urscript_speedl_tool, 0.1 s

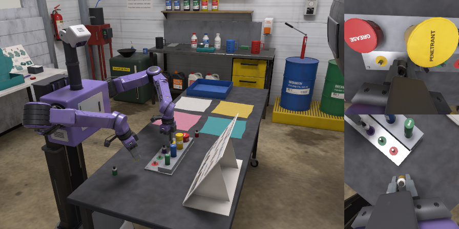R -186 714 1151, 30 94 16, 48 0 -87, 23. L -36 777 1385, 0 100 -1, -51 0 -86, 23. Base. Camera 817, -1 40 92, 100 2 0

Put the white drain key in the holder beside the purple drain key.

speedl(in_tool([0.000, 0.000, 0.000, 0.00, 0.00, 0.00]), a=5) # right
rq_move(254) # right
speedl(in_tool([0.002, 0.000, 0.022, 0.00, 0.00, 0.00]), a=5) # left
rq_move(254) # left
set_base([0.000, 0.000, 0.00])
